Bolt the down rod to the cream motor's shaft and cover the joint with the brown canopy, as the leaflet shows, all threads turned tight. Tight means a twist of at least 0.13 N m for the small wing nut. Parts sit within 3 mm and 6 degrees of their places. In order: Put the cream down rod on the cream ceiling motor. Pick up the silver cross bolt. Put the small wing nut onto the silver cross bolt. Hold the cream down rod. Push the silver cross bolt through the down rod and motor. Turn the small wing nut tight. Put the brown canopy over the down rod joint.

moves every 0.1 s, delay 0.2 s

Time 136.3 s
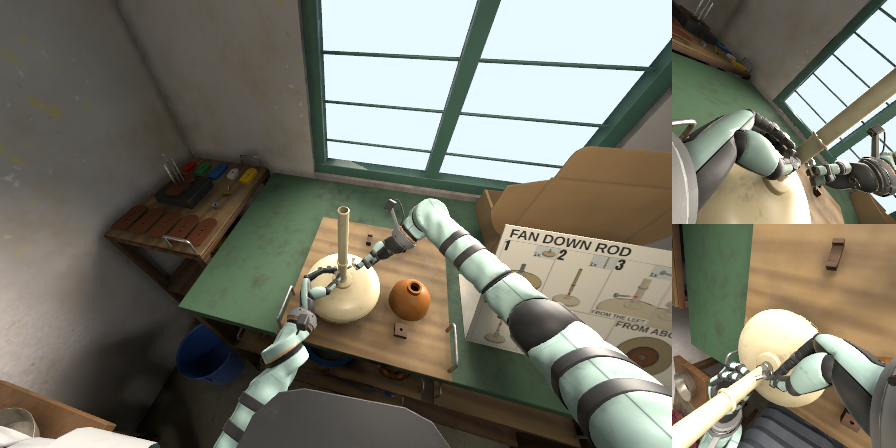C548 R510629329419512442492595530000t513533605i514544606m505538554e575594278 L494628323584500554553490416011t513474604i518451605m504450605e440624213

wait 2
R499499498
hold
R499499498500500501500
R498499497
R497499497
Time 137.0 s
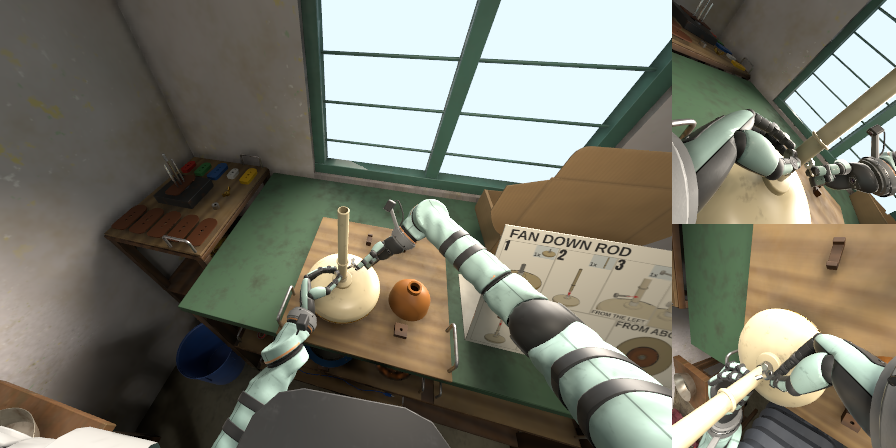C548 R510629329419511442492595530000t513533605i514544606m505538554e575595277 L494628323584500553553490416011t513474604i518451605m504450605e440624213

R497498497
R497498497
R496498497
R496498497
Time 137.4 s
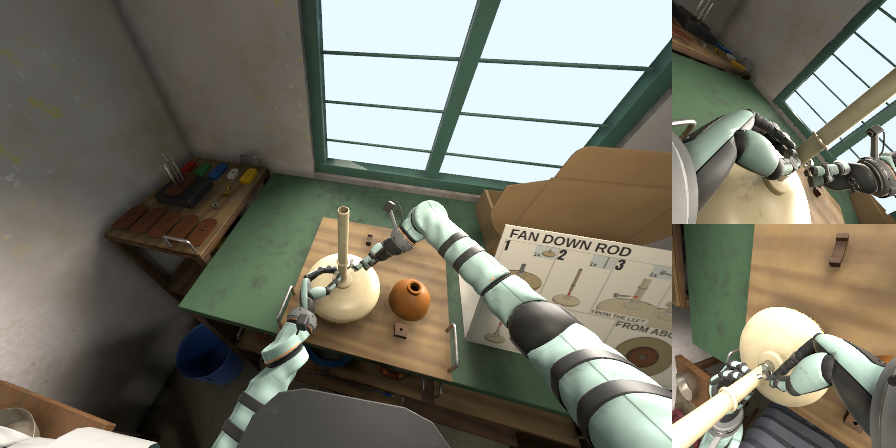C548 R509629328419511442491595530000t513533605i514544606m505538554e575595277 L494628323584500553553490416011t513474604i518451605m504450605e440624213

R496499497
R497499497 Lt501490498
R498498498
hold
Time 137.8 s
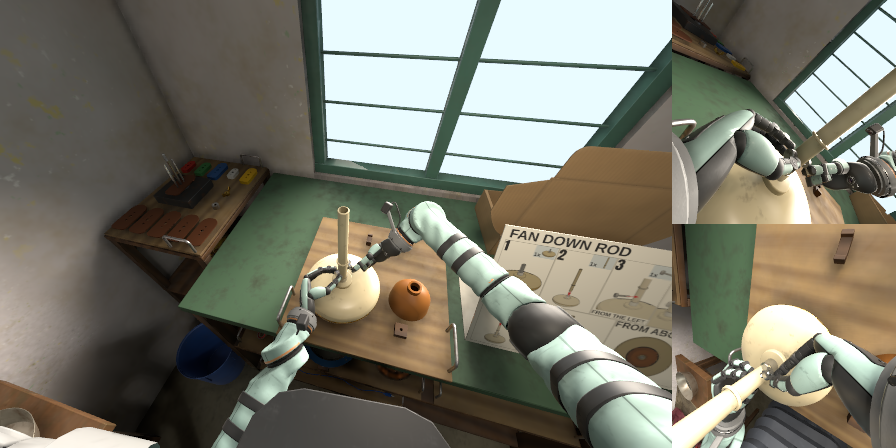C548 R507629327419511442491595530000t513533605i514544606m505538554e575596277 L494628323584500553553490416011t513474604i518451605m504450605e440624213

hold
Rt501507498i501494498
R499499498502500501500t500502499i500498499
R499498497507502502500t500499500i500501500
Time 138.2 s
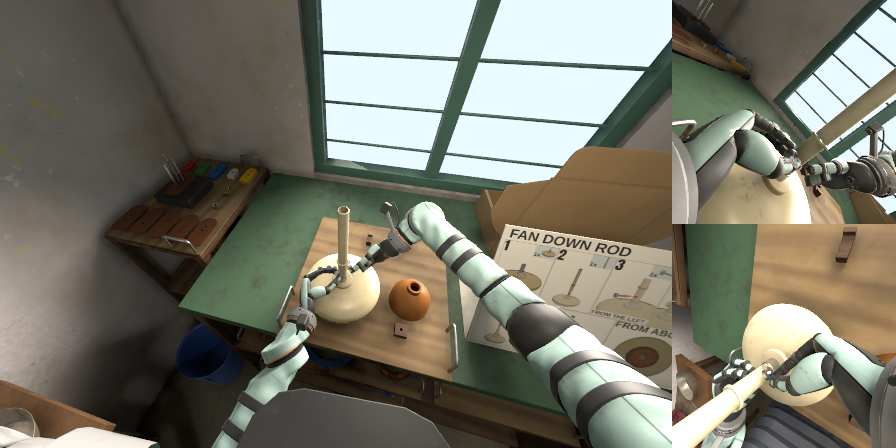C548 R507629327419511442491595530000t513533605i514545606m505538554e575596276 L494628323585500553553490416011t513474605i518451605m504450605e440624213

R500498497511505503500t500498500i500501500e508516483
R500498496512505504500t500498500i500501500
R500497496512505505500t500497500i500502500
R500497496513505505500t500494500i499506499m500500501
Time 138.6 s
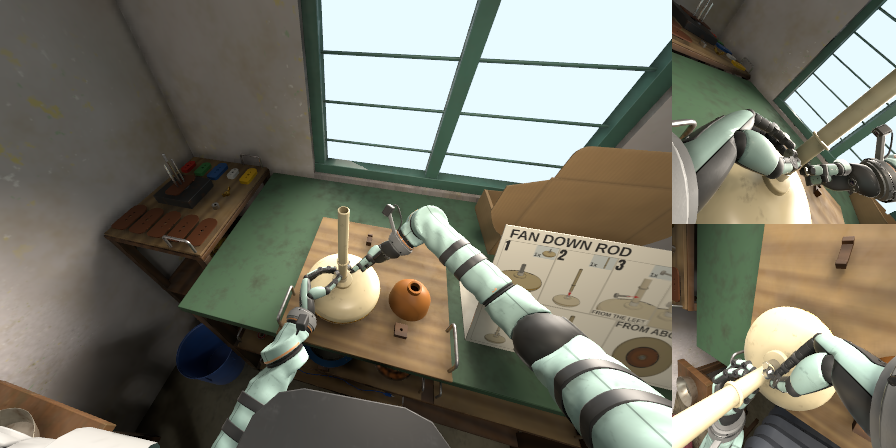C548 R507629326417514446490591540000t513532605i514546606m505538554e577599272 L494628322585500553553490416011t513474605i518451605m504450605e440624213

R500498496513505504500t500489500i499513499m500498503
R500498496512505504500t500485500i499517499m500499503
R499498496512505505500t500486500i500515500m500498504
R499498497512505505500i500508500m500500506
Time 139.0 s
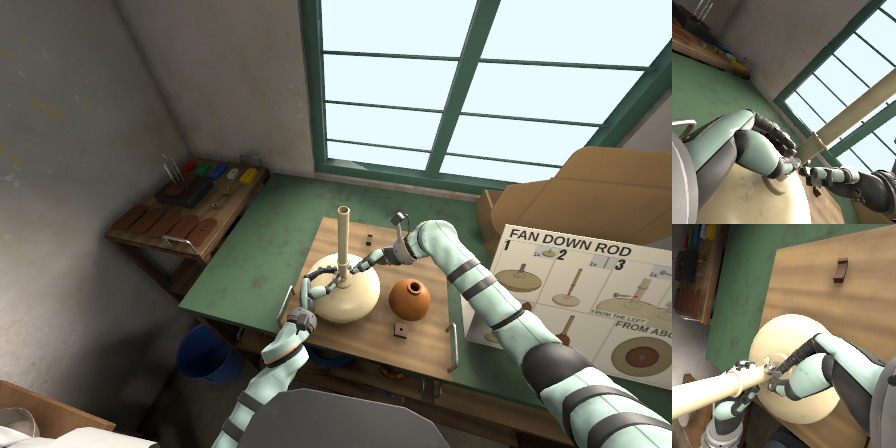C548 R507629326412518456488581557005t513527605i513551605m505537555e580606264 L494628323585500553553490416011t513474605i518451605m504450605e439624213

R500499497513505505500
R500499496513505505500 Lt502490497
R500498495511505504500
R501496493507503502500
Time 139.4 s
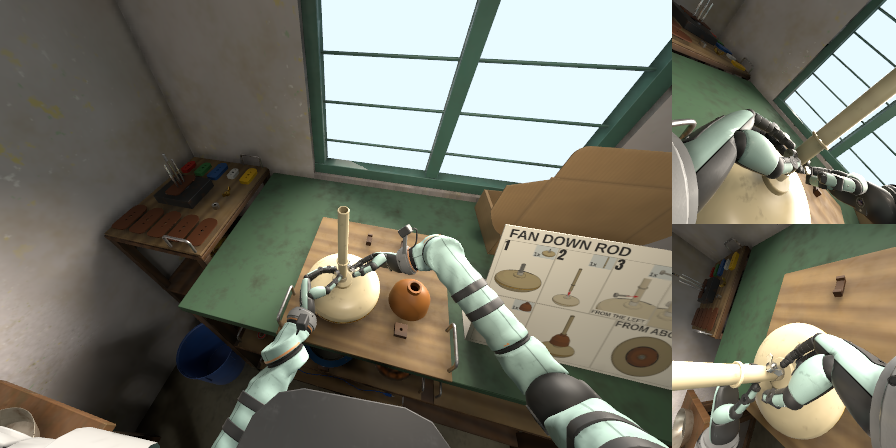C548 R507629325407519467488566574025t513514605i513565605m505536561e579614252 L494628323585500553553490416011t513474605i518451605m504450605e440624214

R503495491
R504493492
R504491493
R502489495
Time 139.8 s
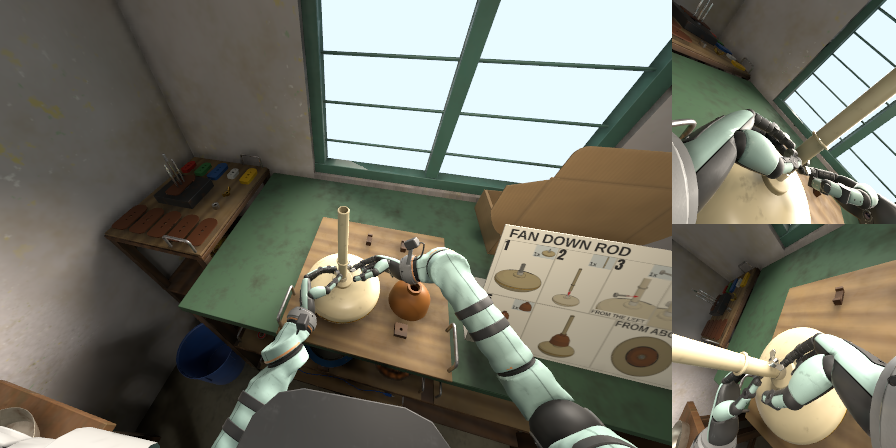C548 R507628323406520473489559580025t513513605i513565605m505536562e580616248 L494628323585500553553490416011t514474605i518451605m504450605e440624214

R501488497
R499488500 Lt499490497m500504498
R497488503
R496490506i501497501
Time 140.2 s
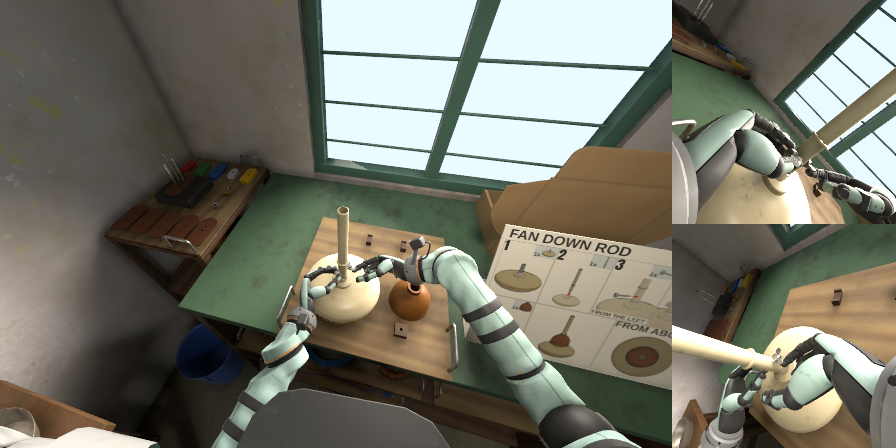C548 R508624320406520473489559580026t513513605i512567605m505536562e583615247 L494628323585500553553490416010t515474605i518451605m504450605e440624214

R495493507e493499508
R493497508
R493500508i501499500 Lt498490497
R494503507i501501500
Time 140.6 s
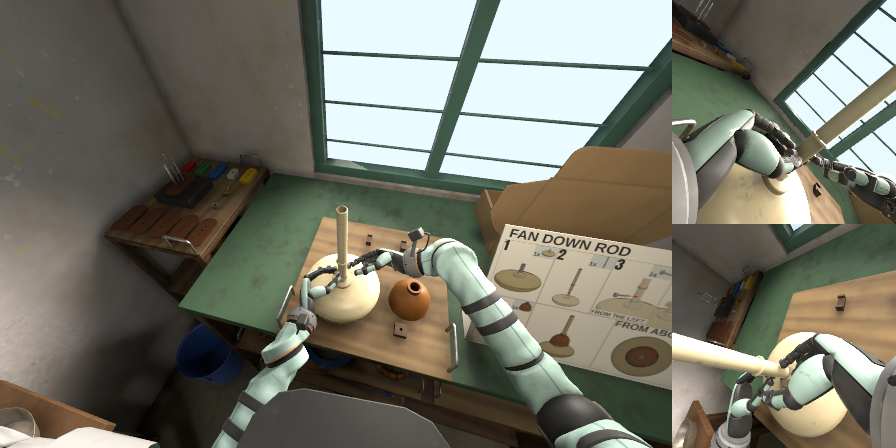C548 R507620323406519472489559580025t513513605i512565606m505536562e581614250 L494628323584500554553490416010t515474605i518451605m504450605e439624214

R495506506
R497509504i500503500
R499510501i500504500
R501509498i499505500
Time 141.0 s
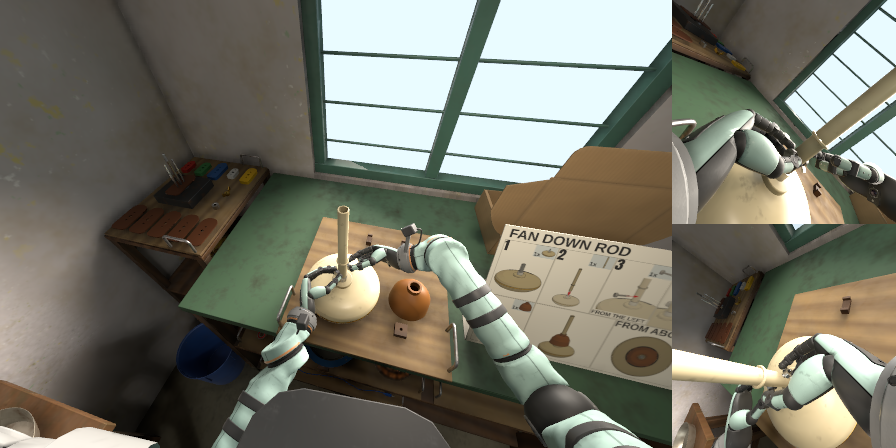C548 R505622327406519472488559580024t513513605i514562606m505536562e578614253 L494628323584500554553490416010t515474605i518451605m504450605e440624214

R502509495i499505500 Lt497490497
R503507492i498505500
R505504491i498504499
R505500490
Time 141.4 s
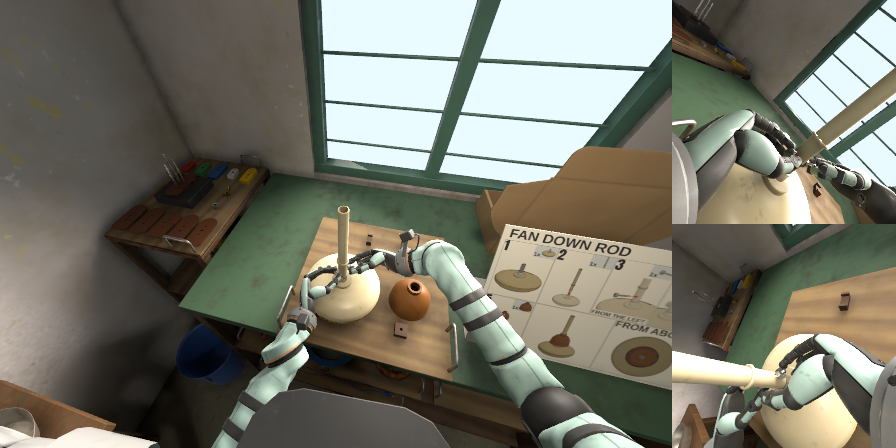C548 R505627326406519472489559580025t513513605i514564606m505536562e578615251 L494628323584500554553490416010t515474605i518451605m504450605e440624214

R505497491
R503497494i500498500
Ri500497500
Ri500496500
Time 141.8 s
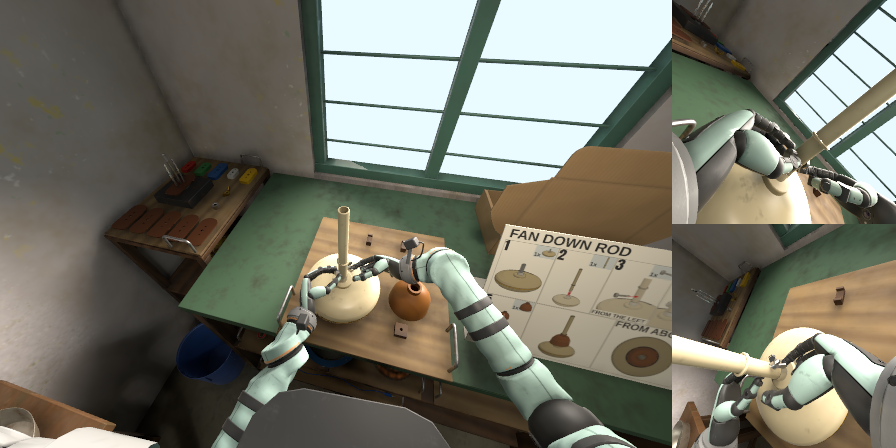C548 R507628323406520473489559580028t513513605i512570605m505536562e580616248 L494628323585500553553490416010t513473604i518451605m504450605e440624214

Ri500495500
R500498498i500495500
R502495495500500501500i500495500 L500498499498500498500
R504492493i501495500 L500498499495500497500
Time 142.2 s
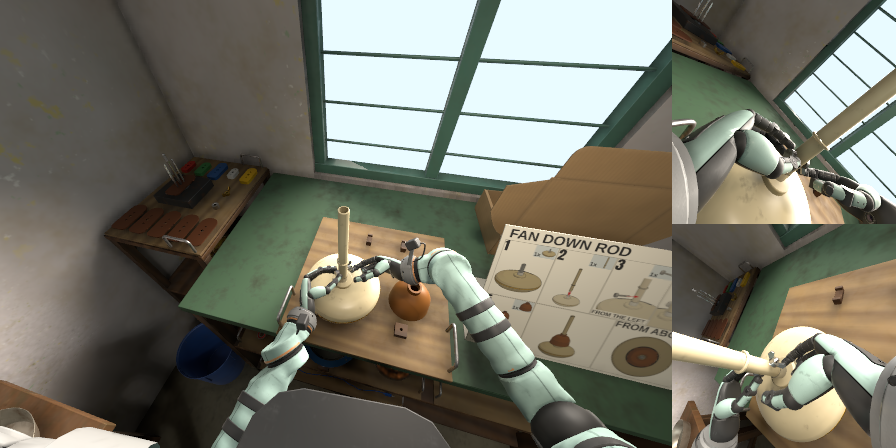C548 R507627322406519472489559580027t513513605i512568605m505536562e580616247 L494628323585500553553490416010t513473604i518451605m504449605e439624213

R503490494i501495500 L500499499495500497500
R501488497500501500500 L500499499495500497500
R499488500i501496500 L500498499495499497500
R497488503 L499498500495500497500
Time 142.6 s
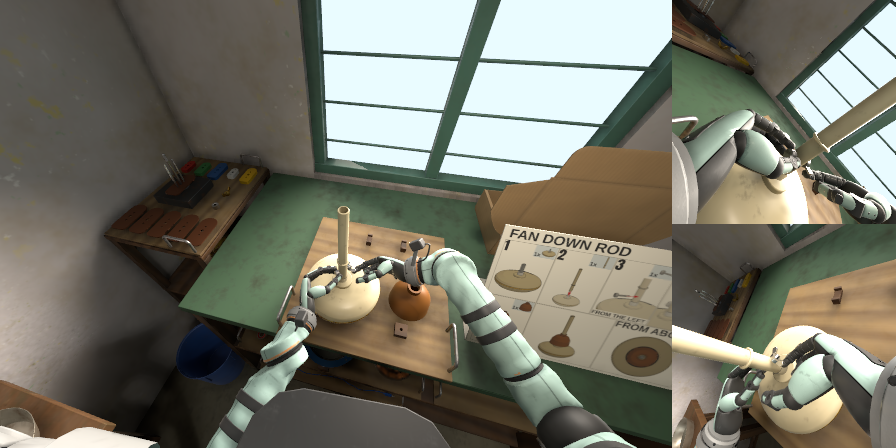C548 R508624320406519473489559580026t513513605i512566605m505536562e582616246 L494628323585499553553483417010t513473604i518451605m504449605e436624215

R496490506 L499499500494500497500
R495493507 L500499499494500497500
R494496508 L500499499495500498500
R494500509i500501501 L500499499495500498500
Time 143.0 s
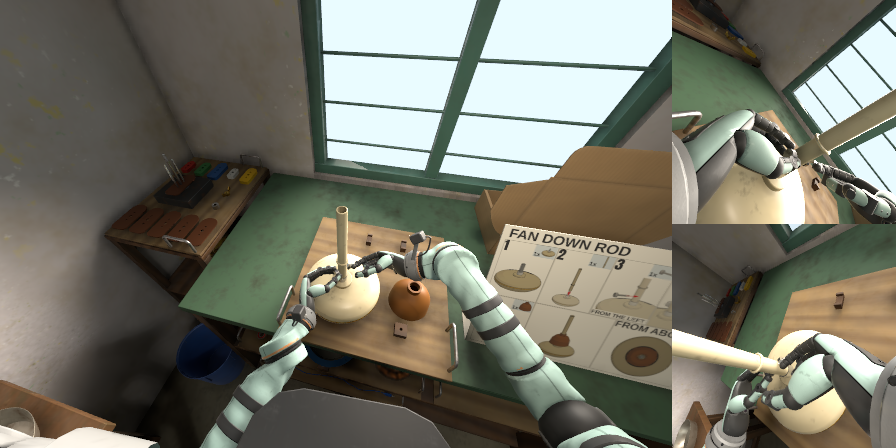C548 R507621322405519473489559580024t513513605i513562605m505536562e582614250 L494628323584500554552473419010t513473604i518451605m504449605e433624217

R494503508i500502501 L500499499495500497500
R495505506i500504501 L500498500495500497500
R497508503i500504500e491503500 L499498500495500497500
R498510501i500505500 L499499499495501497500
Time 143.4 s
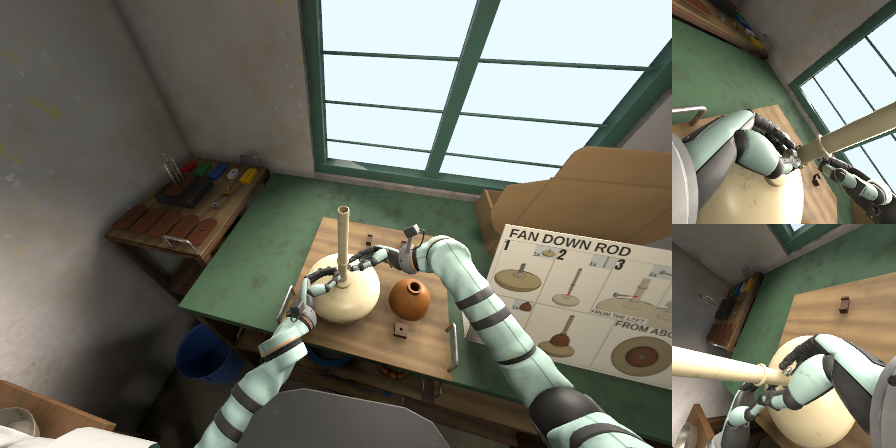C548 R505621326405519473489559580024t513513605i513561606m505536562e580614252 L494628323584501554551465421011t513473604i518451605m504449605e432625218

R500510498i499506500 L500499499495501497500
R502509495i499506500 L500499499495500497500
R504507493i499505500 L500499499495500497500
R505504491 L500498499495500497500
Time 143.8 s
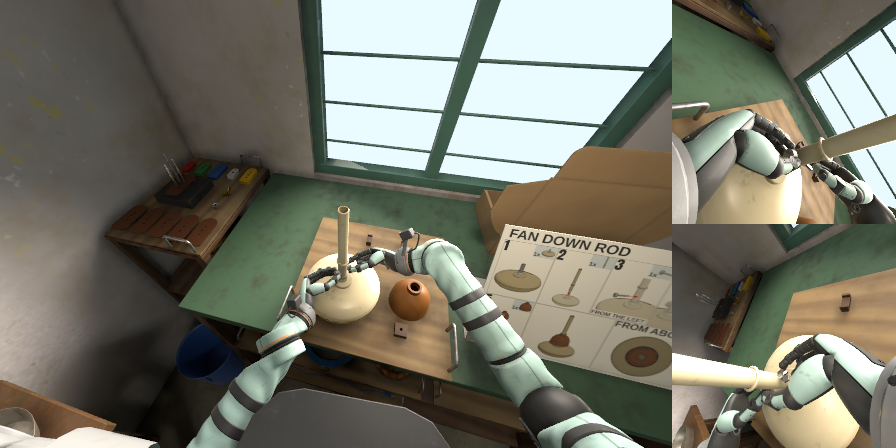C548 R504625327405518473489559580025t513513605i513563606m505536562e577615252 L494628323585501553549457424011t513474604i518451605m504450605e430625220

R505501490 L500498499495500497500
R505498490 L500499499495500497500e496501505
R505495490i499498500 L500499499494500497500
R504491492 L500498499494500497500
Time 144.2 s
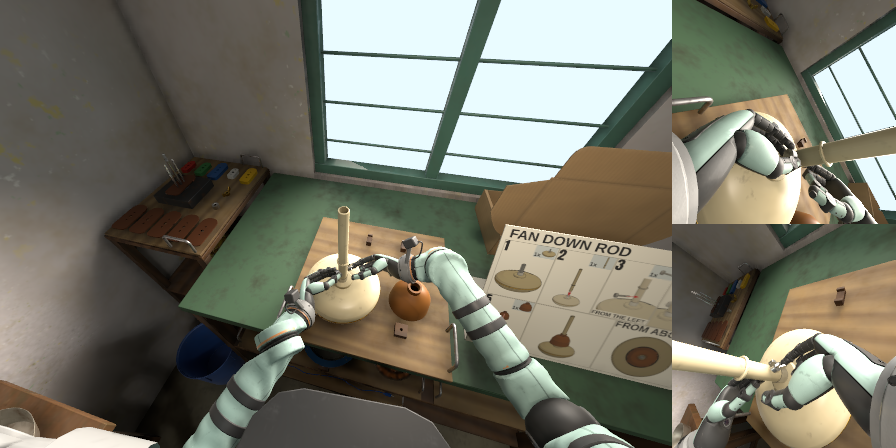C548 R507628323405519473489559580027t513513605i513569606m505536562e579617247 L494628323585502553546448428010t513473604i518451605m504450605e429625221

R503489494i499496500 L500498499495500497500
R501488496i500495499 L500499499495500497500
R499487499i500494499 L500499499495500497500
R498488503i501493499 L500498500495499497500
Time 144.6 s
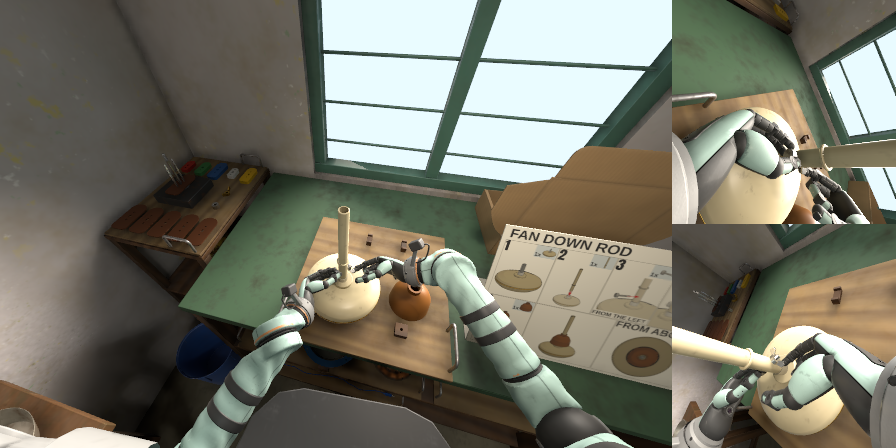C548 R508625320405519473489559580028t513513605i512570606m505536562e582616246 L494628323585502553544440433010t513473604i518451605m504449605e428625222

R497490505 L500498500495499497500
R495493507i502496500 L500498500495500497500
R494496508 L500499500495500497500
R494499509 L500499500495500497500
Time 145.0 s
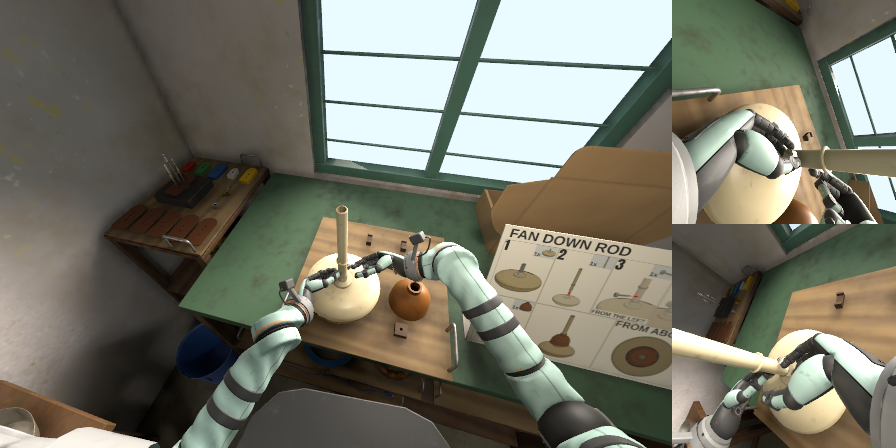C548 R507621322405519473489559580025t513513605i512564604m505536562e582614249 L494628323584502554541432439010t513473604i518451605m504449605e429625224

R494502508i501501501 L500499499495500497500
R495505506i500502501 L500499499495500497500
R497508504i500503501 L500499500495500497500e497500506
R498510501i500505501 L500498500495500497500
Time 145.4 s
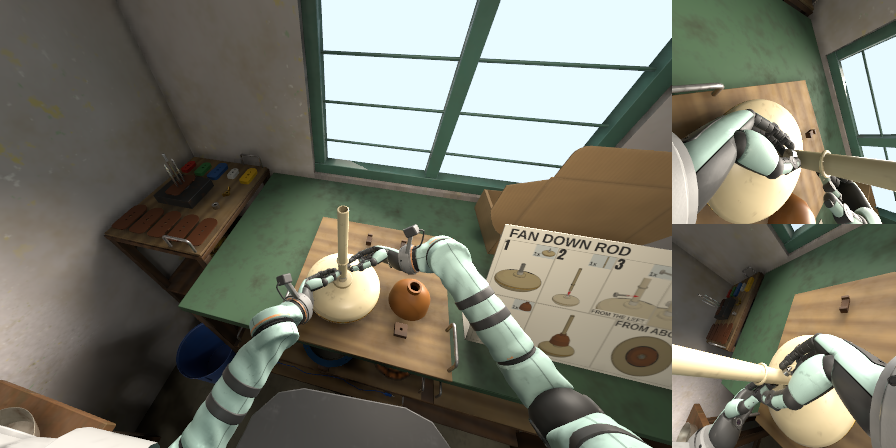C548 R505621326406519473489559580024t513513605i513561605m505536562e580614252 L494628323584503553538427444010t513473604i518451605m504449605e429625225

R500510498 L500498500494500497500
R502509496i499506500 L500499500495500497500
R504507493i499505500 L500499499495500497500
R504504492i498504500 L500499499495500497500
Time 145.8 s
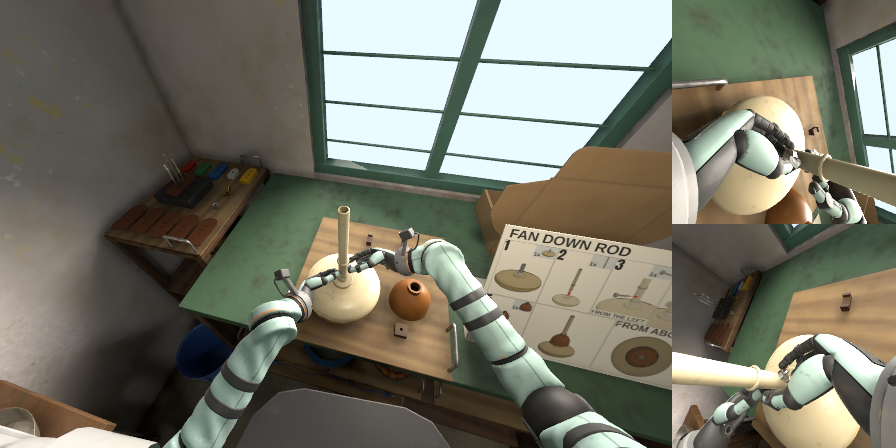C548 R504625327405519473489559580024t513513605i514563606m505536562e578615252 L494628323585503553534420450010t513474604i518451605m504450605e429626227

R503501494 Lt501490497i499504499
hold
Ri499499499
R500499499
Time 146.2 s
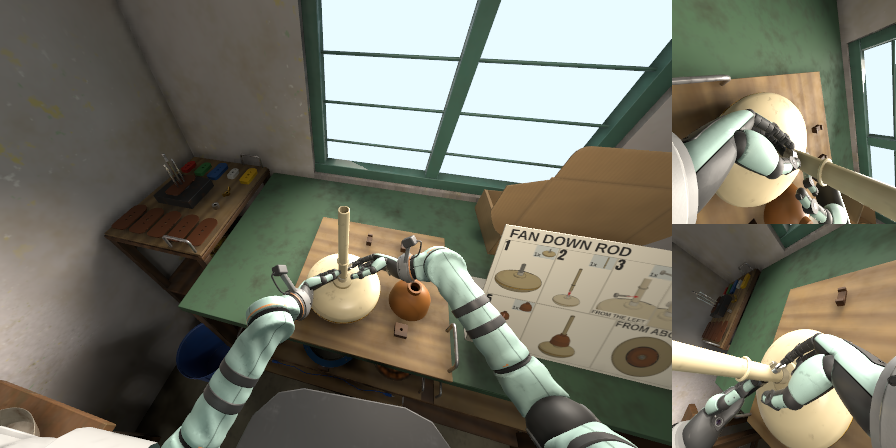C548 R506628324405519473489559580027t513513605i513568606m505536562e579616249 L494628323585503553531416456011t512474604i518451605m504449605e429626227

Ri500498499
hold
Ri500498500 L501499500
Ri500497500
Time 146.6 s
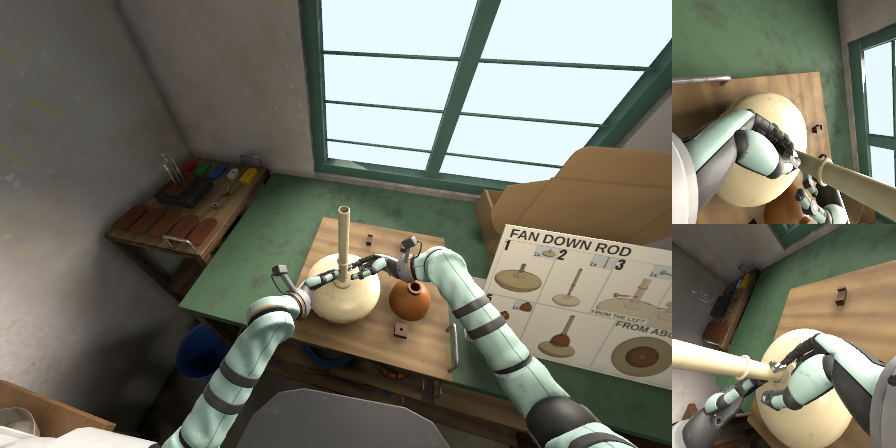C548 R506628324405519473489559580027t513513605i512568605m505536562e579616249 L494628323585503553531416455011t513473604i517450606m504449605e429626227

hold
hold
R503498495i500497500e499502496
R505498491500499500500
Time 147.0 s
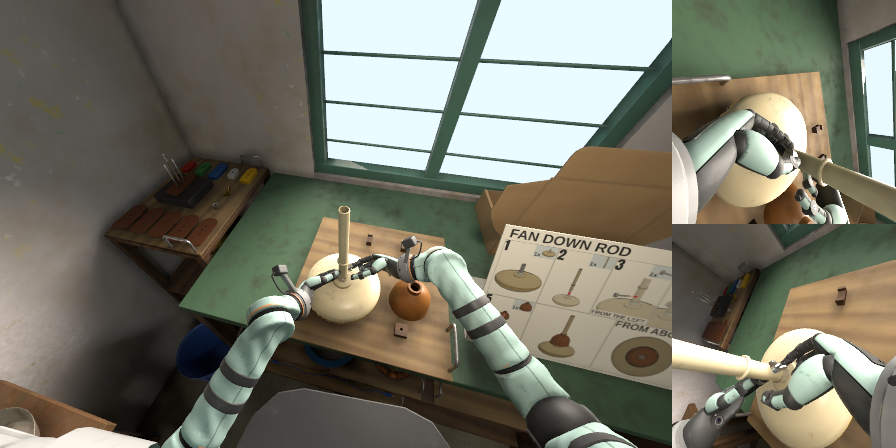C548 R506628324405519473489559580026t513513605i512567605m505536562e579616249 L494628323585503553531416455011t513473604i517450606m504449605e429626227

R505495490i500496500
R505492492
R503490494
R501488497i501496500 Lt499491497i500506498
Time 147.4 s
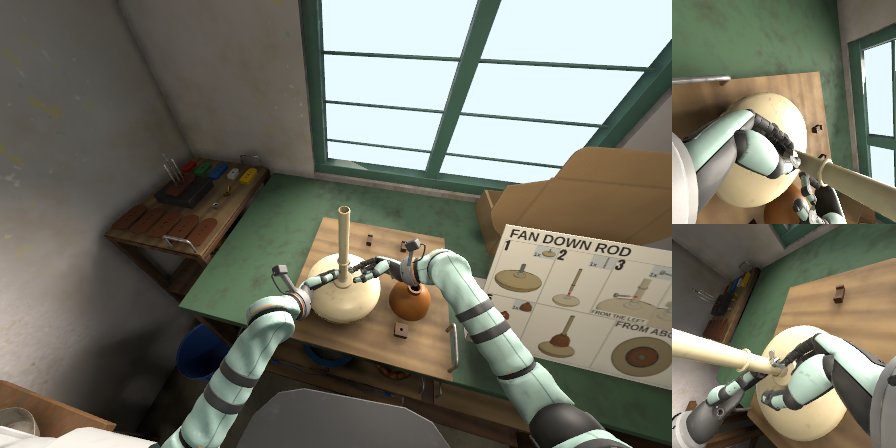C548 R507627322406519473488559580026t513513605i512567605m505536562e580616247 L494628323585503553531416455011t513473604i517450606m504449605e429626227

R500488500i501496500
R499489502
R497490505
R495492507
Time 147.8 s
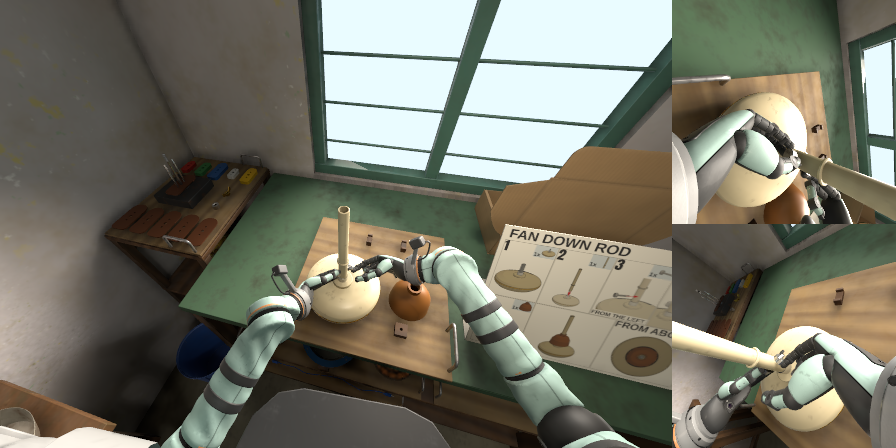C548 R508622321406519472488559580025t513513605i512564605m505536562e582615248 L494628323585503553531416455010t513473604i518451605m504449605e429626228

R494496508
R494499509i501501500
R495502508
R496505507i500503500
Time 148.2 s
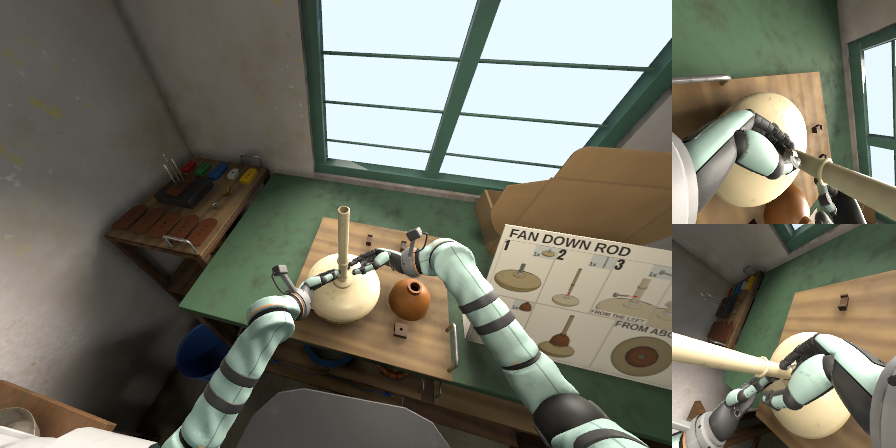C548 R506620324406519472488559580024t513513605i513561605m505536562e580614252 L494628323585503553531416455010t513473604i518451605m504449605e429626228

R497508504i500504501
R498510502i500505501
R500510499i500506501
R502509496i499506500
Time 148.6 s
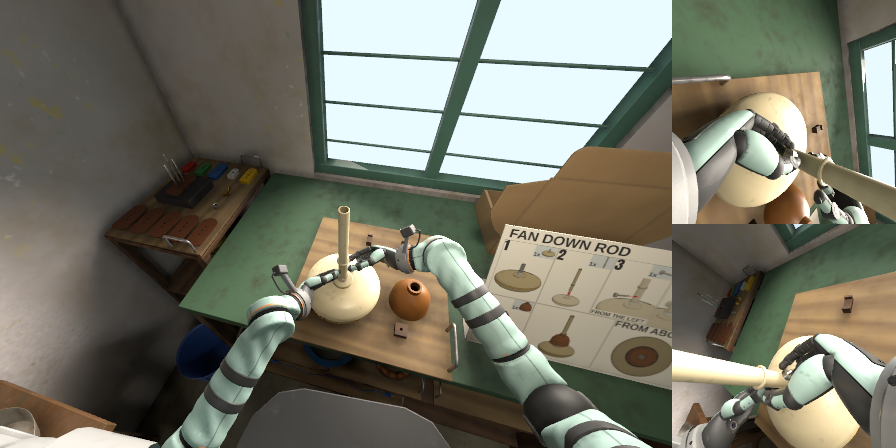C548 R504623327406519472488559580023t513513605i513561605m505536562e579614253 L494628323585503553531416455010t513473604i518451605m504450605e429626228

R504507493
R505505491
R505502490
R505499490
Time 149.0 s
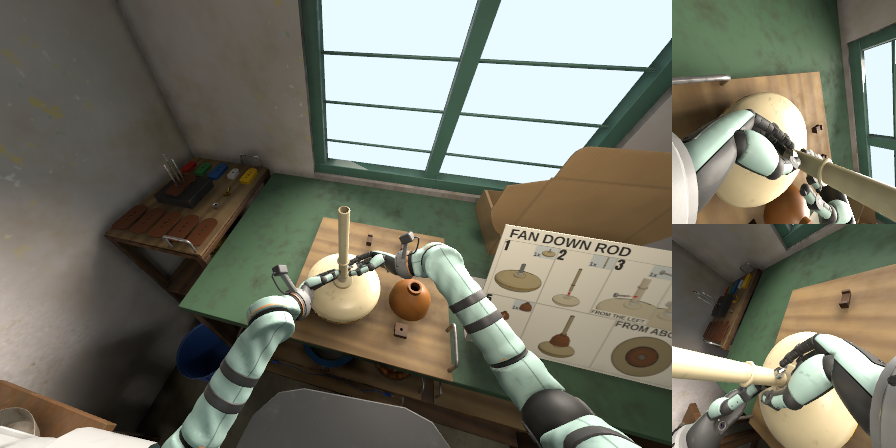C548 R505627325406519472488559580026t513513605i513567606m505536562e578615251 L494628323585503553531416455011t513473604i518451605m504450605e429626228

R505495491i499499500
R505492491i499497499e504502493
R504490493i499496499
R502488496i500494499
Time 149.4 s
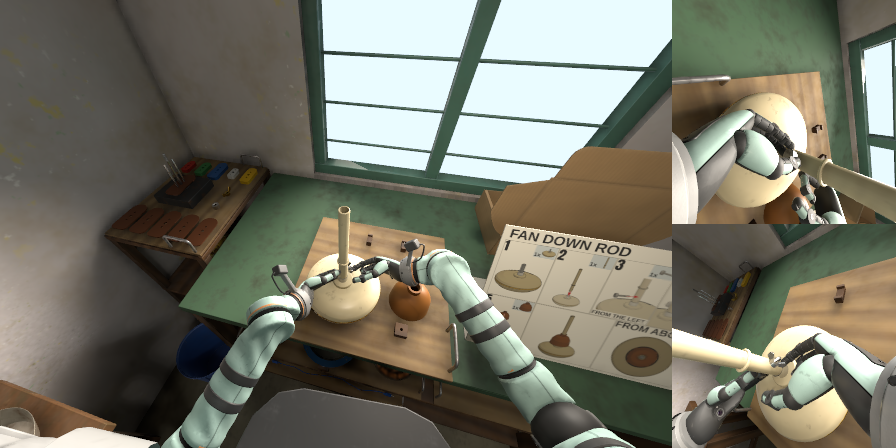C548 R507627321406519473489559580028t513513605i513571606m505536562e581616246 L494628323585503553531416455011t513473604i518451605m504449605e429626227

R500487500i500493500
R499488502
R497489505i501493500
R495492507
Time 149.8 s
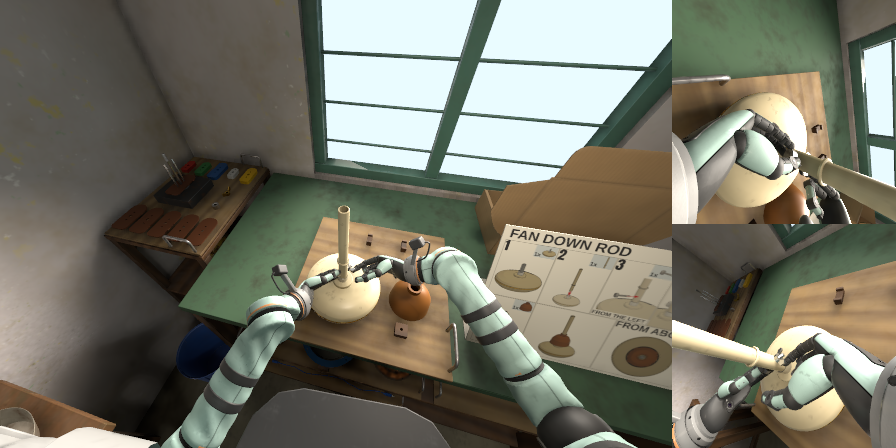C548 R508623320406519473488559580027t513513605i511569605m505536562e582616247 L494628323585503553531416455011t513473604i518451605m504449605e429626227

R494496508i502496500
R494499509
R495502508i502501501
R495505507
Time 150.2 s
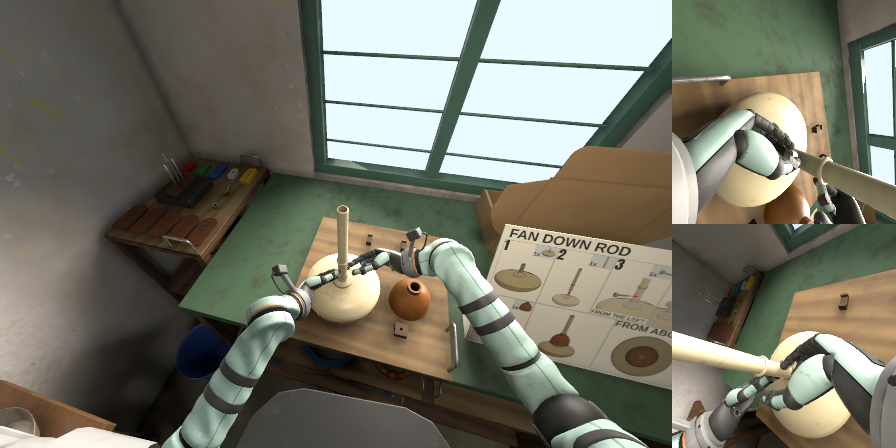C548 R506620323406519472488559580024t513513605i512562605m505536562e581614251 L494628323585503553531416455010t513473604i518451605m504450605e429626228

R496507504i500504501
R498508502i500505500 L501498500
R500509499i499506500
R502509496i499507500
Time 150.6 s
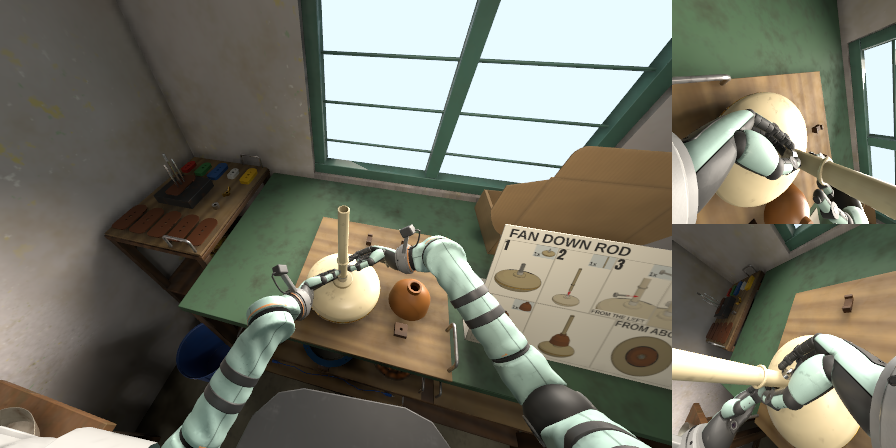C548 R504623327406519472488559580023t513513605i514560605m505536562e578614253 L494628323585503553531416456011t513474604i518451605m504450605e429626228

Ri499506500
R501501498i499505500
Ri499504500
Ri498502500
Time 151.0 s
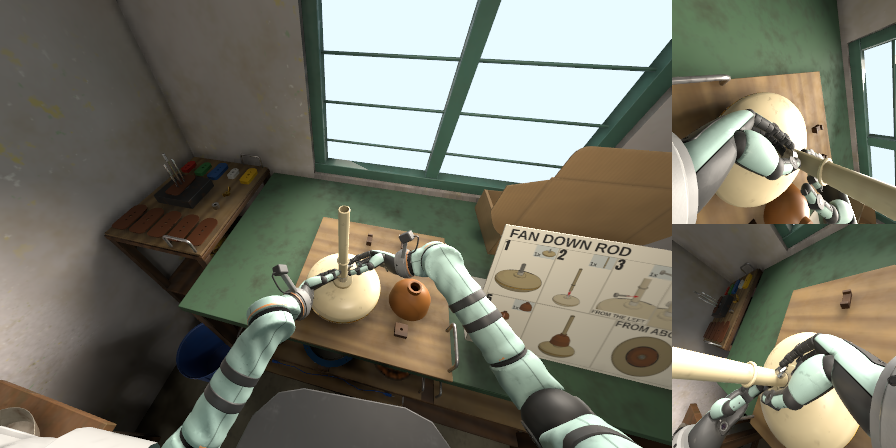C548 R504626326406519472488559580025t513513605i514565605m505536562e578615251 L494628323585503553531416455011t513474604i518451605m504450605e429626228

hold
R502501498
R503502496i499500500
R503502495i499499500
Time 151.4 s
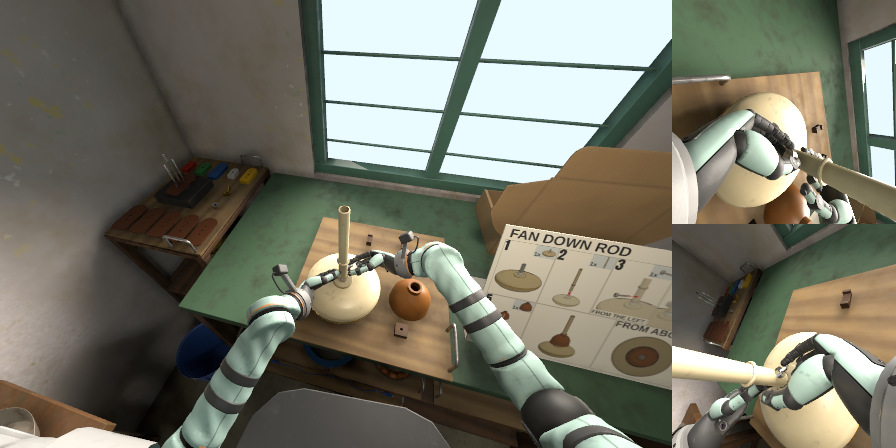C548 R504626326406519472488559580027t513513605i512568605m505536562e578615251 L494628323585503553531416455011t513474604i518451605m504450605e429626228

R503501495
R503500495i500498500
R503499495i500498500
R503499494i500497500
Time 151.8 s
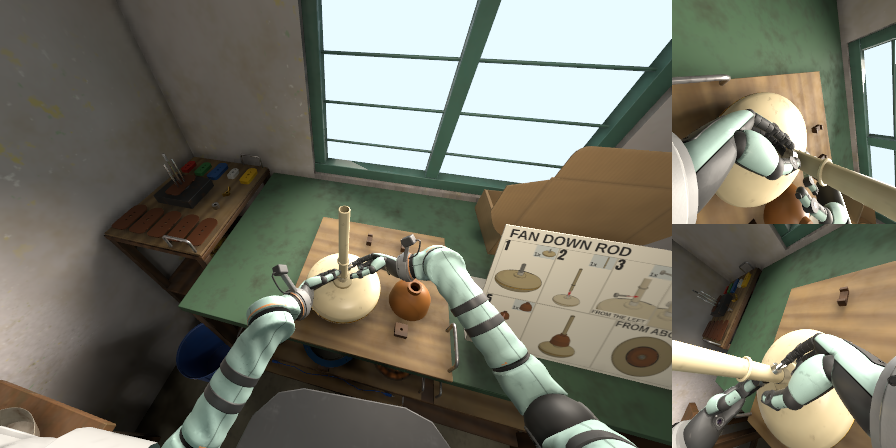C548 R505628324406519473488559580027t513513605i512568605m505536562e579616250 L494628323585503553531416455011t513474604i518451605m504450605e429626227

R504498494
R504497494i500496500
R503496495i500496500
R502495496i500495500
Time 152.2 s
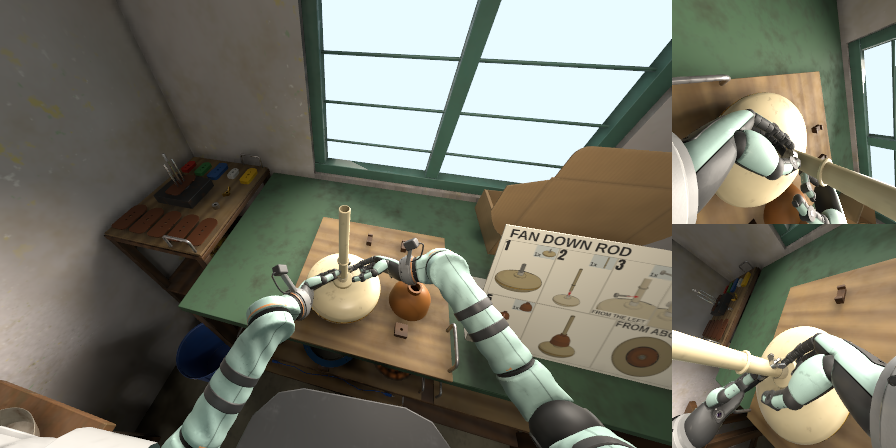C548 R507627322406519473488559580027t513513605i512568605m505536562e580616247 L494628323585503553531416455011t513474604i518451605m504450605e429626227

R502494496
R502494496i501494500
R502493496i501493499
R501493497i501493499
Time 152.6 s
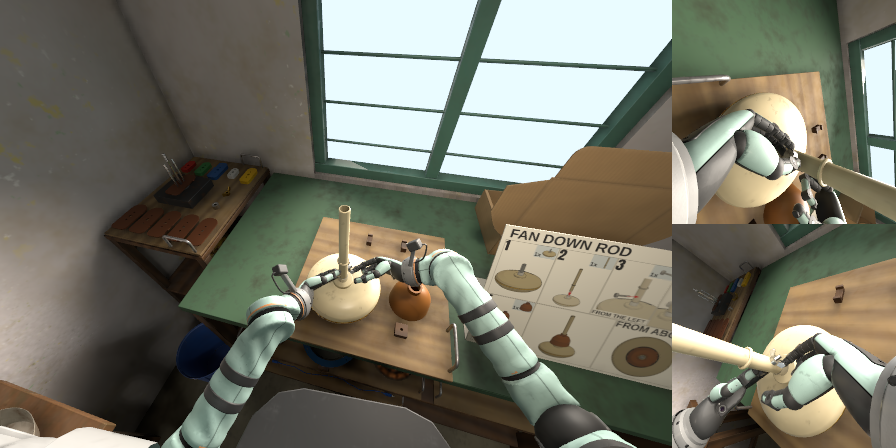C548 R507626321406519473488559580027t513513605i512568606m505536562e581616246 L494628323585503553531416455011t513474604i518451605m504450605e429626227

R501492498501500500500i501493499e499501499
R500492499
R500492500
R500492501i503492500
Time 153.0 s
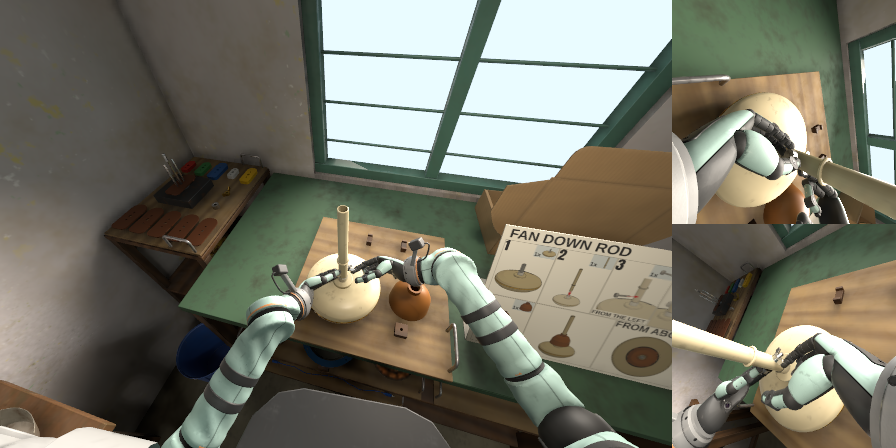C548 R508624320406519473489559580026t513513605i512567605m505536562e582616246 L494628323585503553531416455011t513474604i518451605m504450605e429626227

R499493502
R498494502
R497495503i501499500
R497496504i501500500
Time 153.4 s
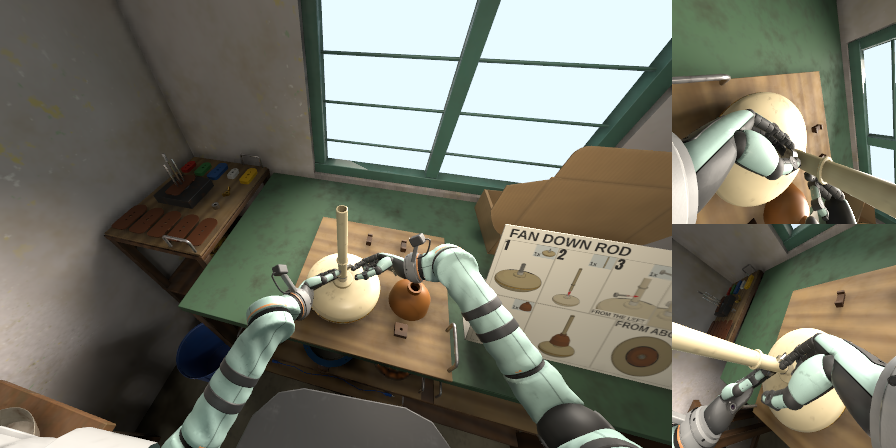C548 R507622321406519473488558580024t513513605i513561605m505536562e582615248 L494628323585503553531416455011t513474604i518451605m504450605e429626228

R497497504i501501500
R497498503i500503500
R497498503i499505500
R497499504i499507501
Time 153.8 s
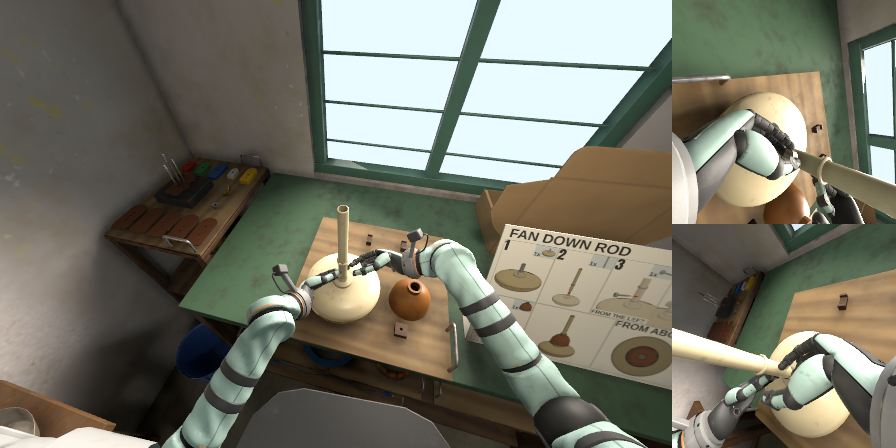C548 R506620323406519473488558580022t513513605i514559605m505536562e581615250 L494628323585503553531416455011t513474604i518451605m504450605e429626228

R497500504i499509501
R498502505i499511501
R498503505i499512501
R498504505i498515501
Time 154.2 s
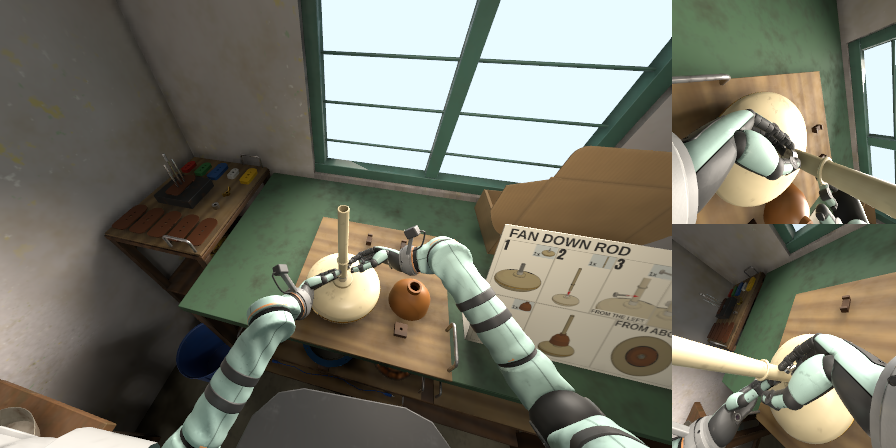C548 R505620325406519473488558580022t513513605i514558604m505536562e580614252 L494628324585503553531416455011t513474604i518452605m504450605e429626228

R498504504i498516501
R498505503i497518501
R499505503i497517500
R499506503i497518500
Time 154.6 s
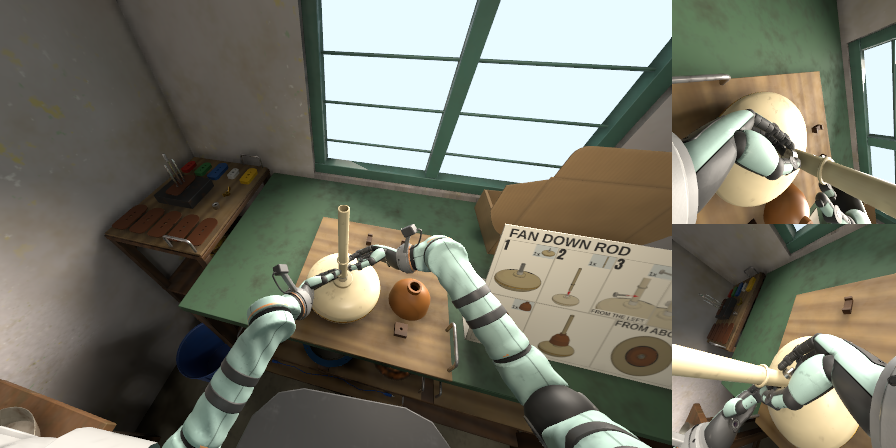C548 R504621327406519473488558581022t513513605i514559605m505536562e578614253 L494628324585503553531416456011t513474604i518452605m504450605e430626228

R499506502i496520500
Ri496523500
R500505501i496525499
Ri495527499
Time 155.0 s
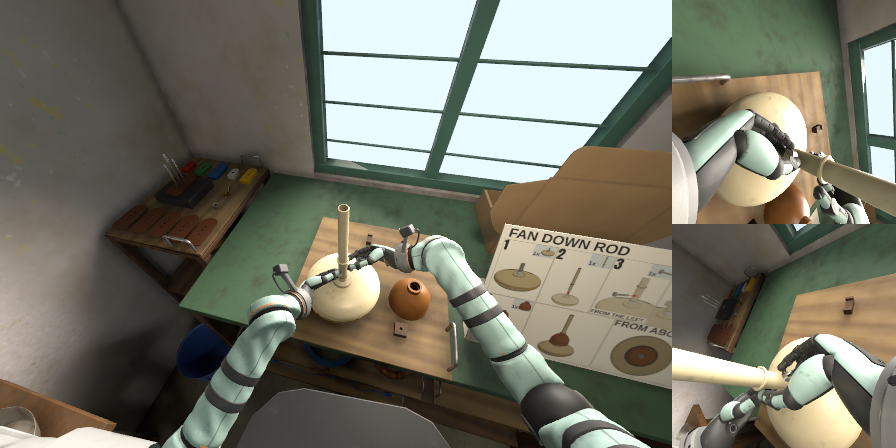C548 R504622328406518473488558581021t513513605i514557605m505536562e578614254 L494628324585503553531416455010t513474604i518451605m504450605e429626228

Ri495527498
Ri495527497
R501502501i495528497
R501501502
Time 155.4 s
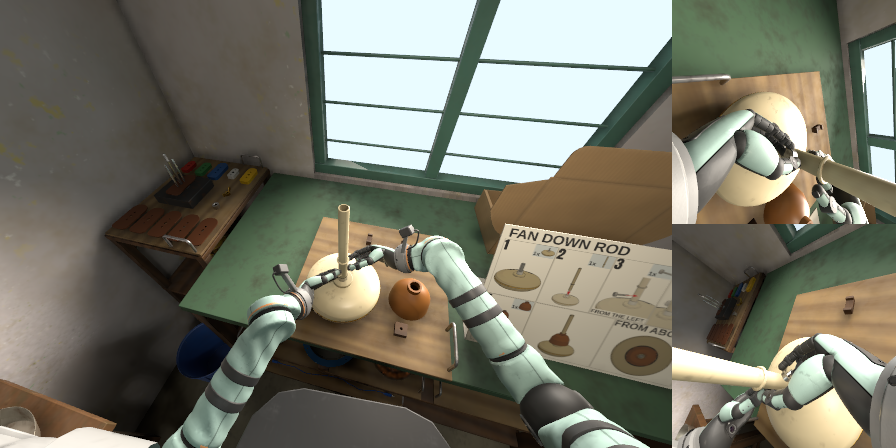C548 R504622328406519473488558581023t513513605i513560605m505536562e578614254 L494628324585503553531416455010t513474604i518451605m504450605e430626228

R504500503i495528497
R508499505499501499500i496528496
R515499505501503498500i496527496
R523500502504505496500
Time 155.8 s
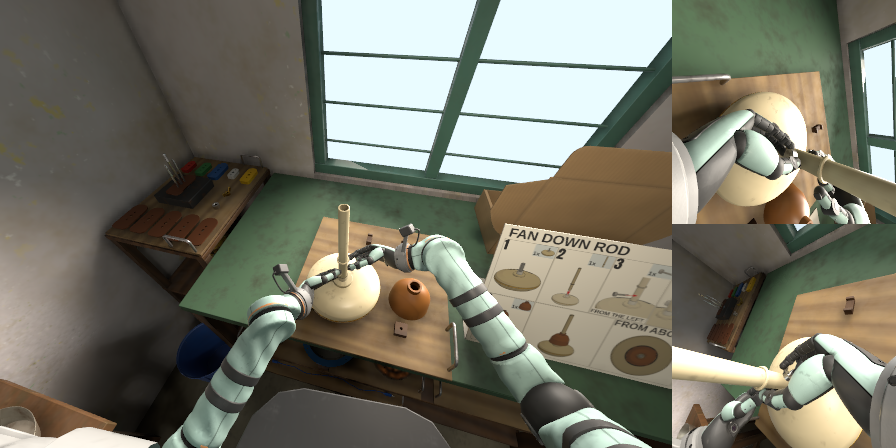C548 R504622328406518473488558581025t513513605i512564605m505536562e578614254 L494628324585503553531416455011t513474604i518451605m504449605e430626229

R533497495509508493500i503488502e516505477
R541497487513512491500i504478504e518508463 L500499499500500500500
R546496481516516489500i504478503e518510451
R549496478518517488500t500498500i502498501e513510444
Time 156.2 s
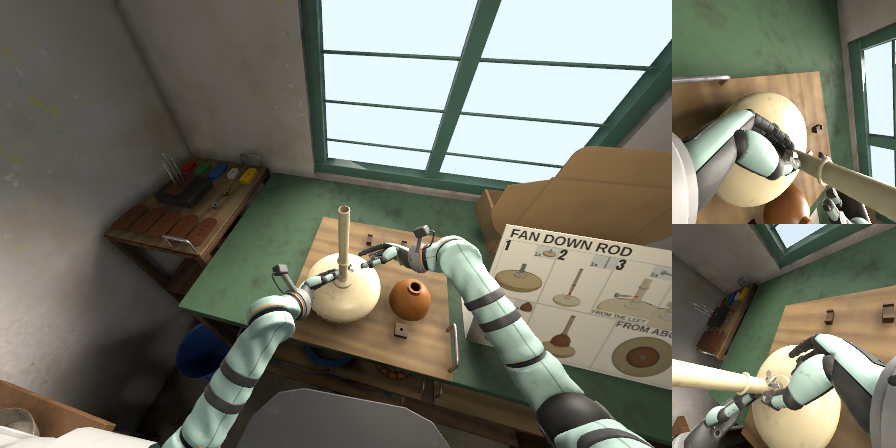C548 R514622328405526482498552585037t513513605i509587602m505536562e583614248 L494628323585503553531416455011t512474604i518452605m504450605e429626227

R549501477518517487500t500503499i501498500m500500499e504509440
R547507478517517488500t500495500i500503500m500500501
R541515480515515490500
R534520482513513491500
